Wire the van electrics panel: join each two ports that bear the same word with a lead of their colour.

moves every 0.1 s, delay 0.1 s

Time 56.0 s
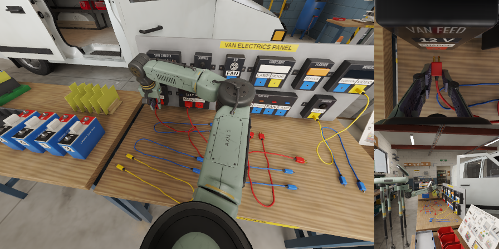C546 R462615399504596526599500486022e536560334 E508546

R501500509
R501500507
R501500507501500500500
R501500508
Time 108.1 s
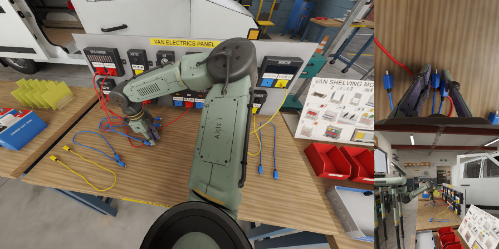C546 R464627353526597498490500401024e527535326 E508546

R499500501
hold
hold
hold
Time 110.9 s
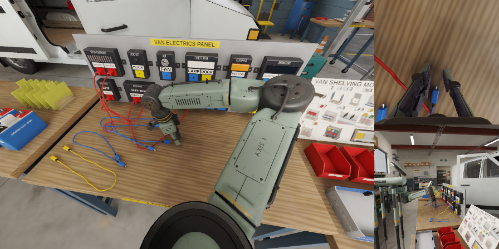C546 R490628353525597505518500402026e558550319 E508546

R495500499500512500500
R493500499500511500500
R492500499500507500500
R492501498
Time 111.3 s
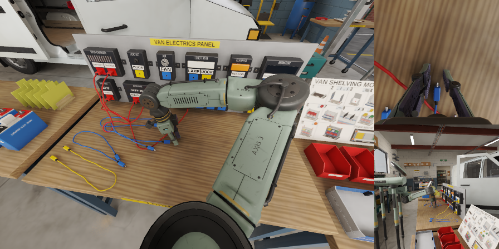C546 R489628353526597502506500400026e555550320 E508546

R494501499500501500500
R496500499
R498500500
R496500500
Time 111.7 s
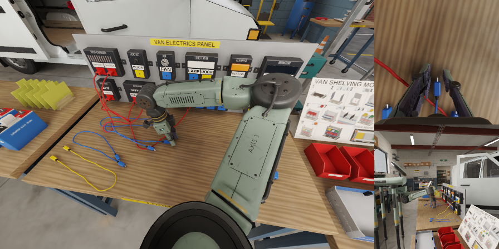C546 R486628352526597501503500400026e553550322 E508546

R493500500
R491500500
R491500500
R491500500
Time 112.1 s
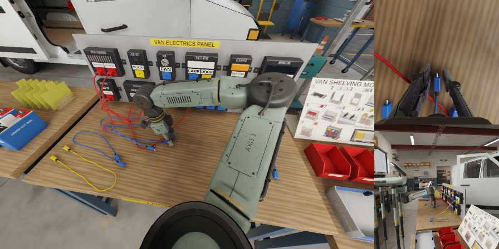C546 R483628352526597501503500400026e551551323 E508546

R491500499
R491500499e491497504
R491500500
R490500500
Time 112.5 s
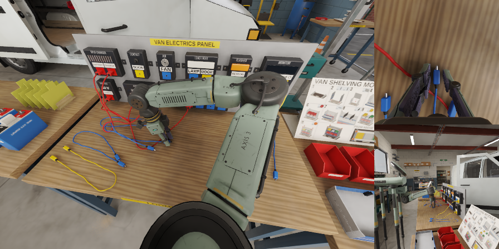C546 R479628352526597501503500400026e548550325 E508546

R491501500
R495500500
hold
hold
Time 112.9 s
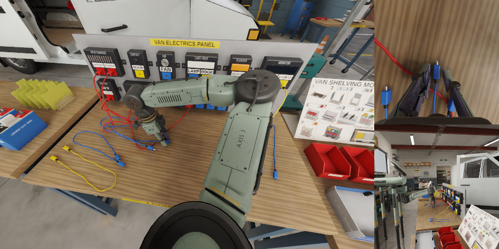C546 R476628352526597501503500400026e545551327 E508546

hold
R498500500500500500493
R496500501500500500474
hold
R499501500
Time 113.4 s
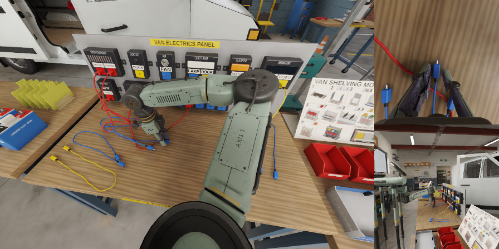C546 R475628352526597501503500400023e544551327 E508546

hold
hold
hold
hold
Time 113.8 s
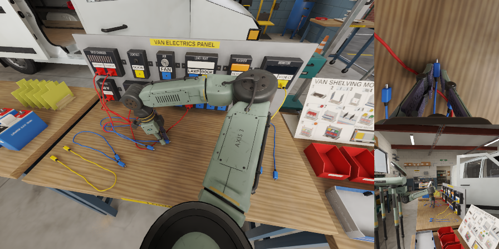C546 R474628352526597501503500400013e544551328 E508546

hold
R500487500500499500500
R501473500500496500500
R507462504500488500500e507482488
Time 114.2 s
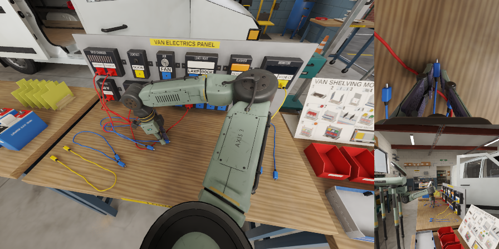C546 R475626352526597501504500400013e544550327 E508546

R514459510500480499500e513482484
R525464517500473499500e523490481
R534475523500468499500e530498479
R540484527500465499500
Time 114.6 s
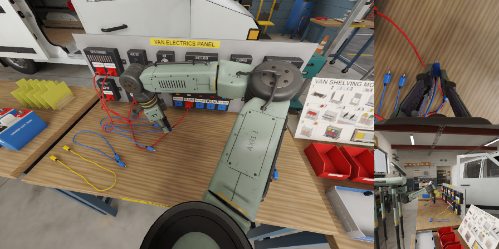C546 R479611355525597507526500403013e550543321 E508546

R541490528500464499500
R540494528500465499500e533514477
R540496529501465499500e531515476
R543497531501465499500e529519477
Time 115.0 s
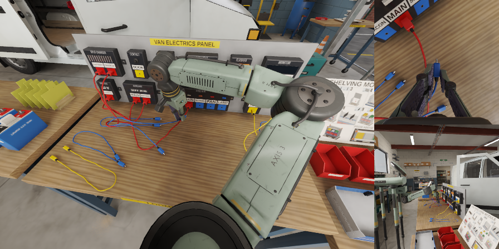C546 R498604368518596520575500434013e565548311 E508546

R541500532501467500500e525522481
R532512531501472500500e516523490
R520523528501479499500e508523499
R510526521501488499500e502518504
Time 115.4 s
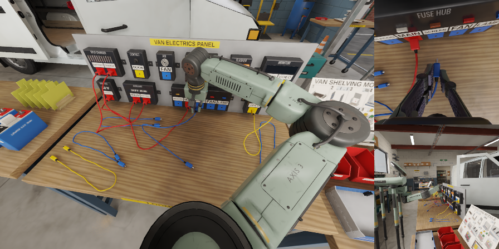C546 R514604380507596526596501472013e576557303 E508546

R503522513
R500513505
R499505502
hold
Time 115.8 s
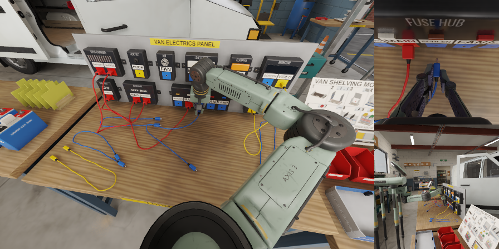C546 R518614388504596528599500487013e576563305 E508546

hold
hold
hold
hold
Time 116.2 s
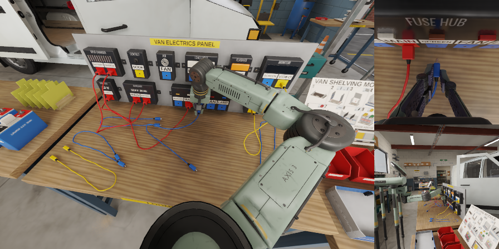C546 R518615388504596528599500487013e576563305 E508546

R501500506500499500500
R502500512
R501500512
R501500510
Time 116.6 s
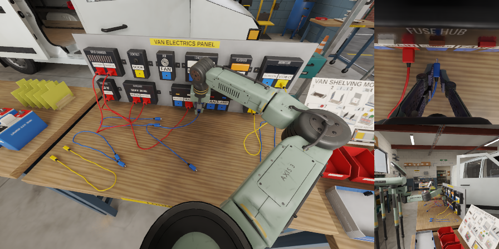C546 R518614391503596528599500487013e575564306 E508546

R501500509
R501500508
R501500507501499500500
R501500506
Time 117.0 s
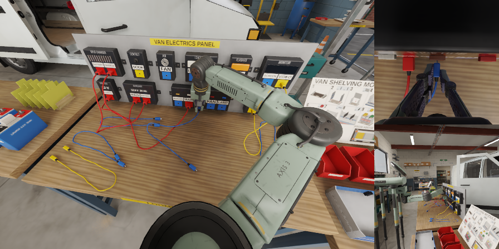C546 R519615395504596528599500487013e574564308 E508546

R501500507501500500500
R501500508502500500500
R501500509
R501500510
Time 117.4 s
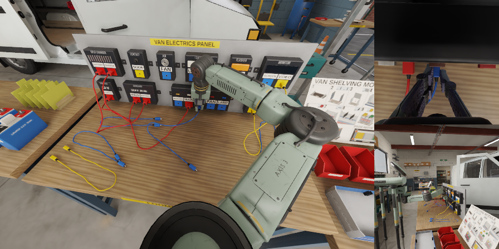C546 R519615397503596528599500488013e573565310 E508546

Re499496500
R501500507503500499500
hold
hold
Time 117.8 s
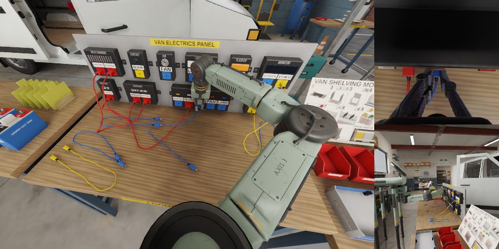C546 R519615398504596528599500488013e572564310 E508546

R501500504501500500500
R500500501500500501511
R500500500
R500500499500499500500
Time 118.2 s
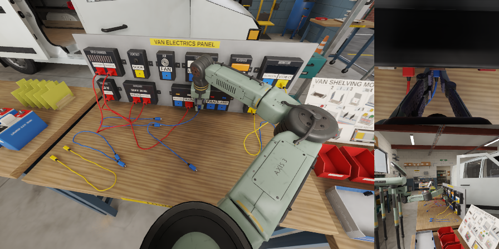C546 R519614398504596528599500487015e572564310 E508546

hold
R500498499500500500512
R499489494
R499478488500498500500
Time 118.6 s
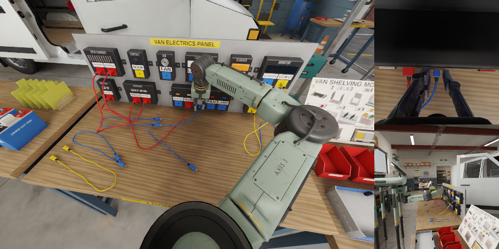C546 R519614397503596528599500488028e573564309 E508546

R497474478500490500500
R496479470500480500500
R497485467500470500500e518502476
R497492469499464500500e517508478
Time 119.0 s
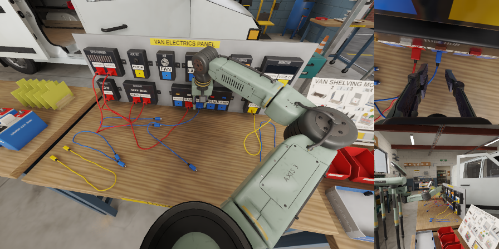C546 R518606390500596528600500499036e577561303 E508546

R496496471499460500500e515514481
R496498474499459500500e511517487
R497499476499460500500e508517491
R497499477499460500500e506517494
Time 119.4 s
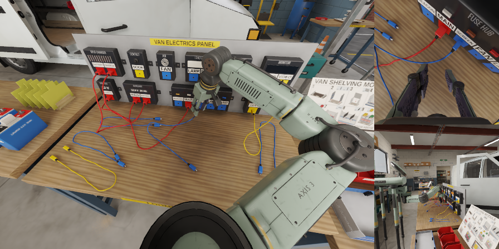C546 R516602375484596523582499558036e583566295 E508546

R497500477499459500500e503516498
R497500479499460500500e501514501
R496500480499460500500e499512504
R496500480499460500500e497511507
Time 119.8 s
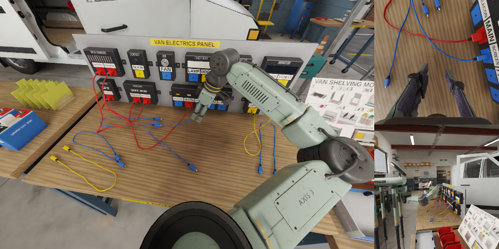C546 R515602365474596510534500594036e585573294 E508546

R496500480500460500500e498496503
R496500480500459500500e498479500
R496500481500460499500e496479503
R496500481500460500500e495481504
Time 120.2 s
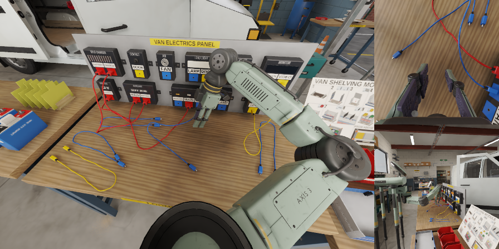C546 R514602357474596493473500596036e584571295 E508546

R496500480500460500500e495475501
R495499479500460500500e494471500
R494500479500460500500e493476502
R495500479500459500500e493479502
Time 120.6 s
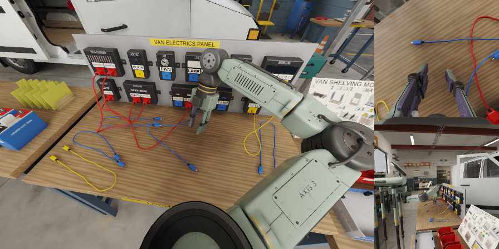C546 R512602349481596481428500570036e582561295 E508546

R495500478500460500500e494488504
R495501477500460500500e494488503
R494502476500460500500e494487502
R494503475500460500500e496496504
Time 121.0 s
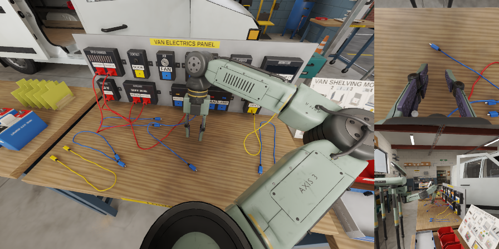C546 R510602339496596474401500515036e579554296 E508546

R494506474500461500500e497495502
R494510473500461500500e497494501
R495516477499464500500e500504504
R497522483499469500500e501514507
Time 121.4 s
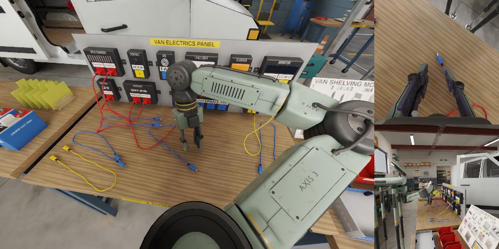C546 R507605326514597478414501450036e578551297 E508546

R498524491499479501500e501516507
R499520497500488501500
R500512499500495500500
hold
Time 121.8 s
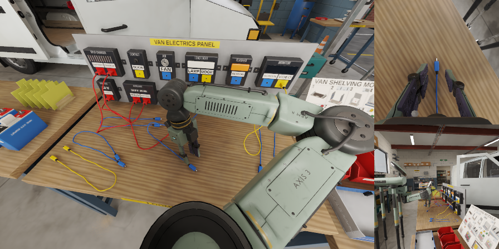C546 R506614322520597483436500424036e578557300 E508546

R500500500500500500500
hold
R500501500500500500491
R500508501
R500515501
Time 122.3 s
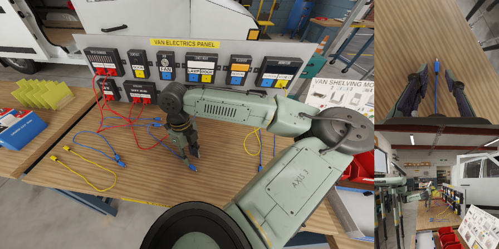C546 R506615322520597483437500423036e578558300 E508546

R499520500
R499521500500499500500e501510503
R500518500e501506501
R500514500
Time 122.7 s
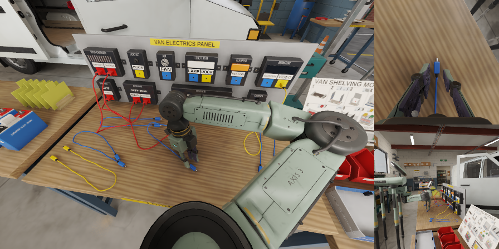C546 R506623322521596483437500422027e578562302 E508546

R500509500
R500505500
R500503500
hold
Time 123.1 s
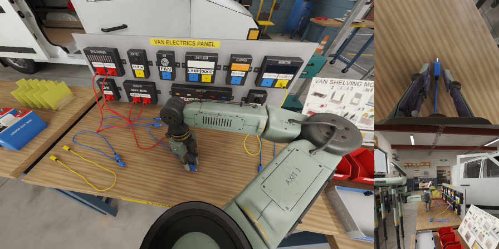C546 R506627322521596483437500422027e578564302 E508546

hold
R500500500500500500473
hold
hold
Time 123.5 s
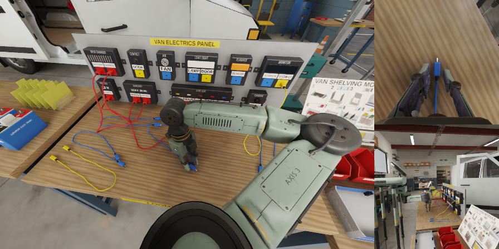C546 R506628322521596483437500422026e578564302 E508546

hold
hold
hold
hold
